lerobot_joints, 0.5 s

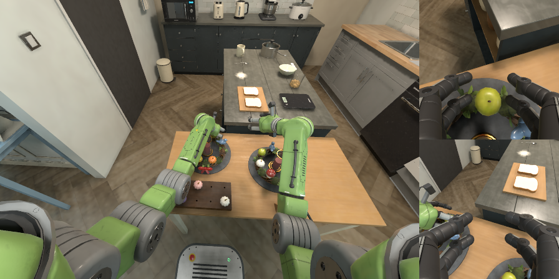R joints 10 -21 78 61 49 -82 85, 657 -194 1087, 77 28 -58, 34 -94 0, 45, tips 18 -30 146, 18 31 146, -18 32 147, -18 -31 146. L joints -16 31 15 51 23 -74 106, 739 1 906, 54 -20 -82, -34 -94 0, 49, tips 18 33 147, 18 -32 147, -18 -33 147, -18 33 146. Torso joints 755. Base. Head 3 50. Camera 111 3 1597, 63 3 -77, 5 -100 0
{"right_j1.pos": 9.9, "right_j2.pos": -20.9, "right_j3.pos": 77.8, "right_j4.pos": 61.0, "right_j5.pos": 49.3, "right_j6.pos": -81.9, "right_j7.pos": 85.5, "right_grip.pos": 36, "right_thumb_x.pos": 18.4, "right_thumb_y.pos": -30.4, "right_thumb_z.pos": 146.1, "right_index_x.pos": 18.4, "right_index_y.pos": 31.0, "right_index_z.pos": 146.2, "right_middle_x.pos": -18.4, "right_middle_y.pos": 31.7, "right_middle_z.pos": 146.9, "right_ring_x.pos": -18.4, "right_ring_y.pos": -31.4, "right_ring_z.pos": 146.3, "left_j1.pos": -15.7, "left_j2.pos": 31.0, "left_j3.pos": 15.4, "left_j4.pos": 51.3, "left_j5.pos": 23.2, "left_j6.pos": -73.5, "left_j7.pos": 105.7, "left_grip.pos": 39, "left_thumb_x.pos": 18.4, "left_thumb_y.pos": 33.3, "left_thumb_z.pos": 146.7, "left_index_x.pos": 18.4, "left_index_y.pos": -31.9, "left_index_z.pos": 146.6, "left_middle_x.pos": -18.4, "left_middle_y.pos": -33.2, "left_middle_z.pos": 146.6, "left_ring_x.pos": -18.4, "left_ring_y.pos": 32.9, "left_ring_z.pos": 146.4, "t1.pos": 755.1, "forward.pos": 0.0, "left.pos": 0.0, "turn_left.pos": 0.0, "pan.pos": 2.9, "tilt.pos": 50.5}

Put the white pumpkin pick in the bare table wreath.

{"right_j1.pos": 9.9, "right_j2.pos": -21.0, "right_j3.pos": 77.9, "right_j4.pos": 61.0, "right_j5.pos": 49.3, "right_j6.pos": -81.9, "right_j7.pos": 85.5, "right_grip.pos": 36, "right_thumb_x.pos": 18.4, "right_thumb_y.pos": -30.6, "right_thumb_z.pos": 146.2, "right_index_x.pos": 18.4, "right_index_y.pos": 30.9, "right_index_z.pos": 146.2, "right_middle_x.pos": -18.4, "right_middle_y.pos": 31.6, "right_middle_z.pos": 147.0, "right_ring_x.pos": -18.4, "right_ring_y.pos": -30.9, "right_ring_z.pos": 146.2, "left_j1.pos": -15.7, "left_j2.pos": 29.6, "left_j3.pos": 18.3, "left_j4.pos": 53.5, "left_j5.pos": 25.5, "left_j6.pos": -78.2, "left_j7.pos": 106.1, "left_grip.pos": 63, "left_thumb_x.pos": 18.4, "left_thumb_y.pos": 49.8, "left_thumb_z.pos": 146.8, "left_index_x.pos": 18.4, "left_index_y.pos": -49.6, "left_index_z.pos": 146.5, "left_middle_x.pos": -18.4, "left_middle_y.pos": -49.7, "left_middle_z.pos": 146.5, "left_ring_x.pos": -18.4, "left_ring_y.pos": 49.4, "left_ring_z.pos": 146.4, "t1.pos": 755.2, "forward.pos": 0.0, "left.pos": 0.0, "turn_left.pos": 0.0, "pan.pos": 2.8, "tilt.pos": 50.5}
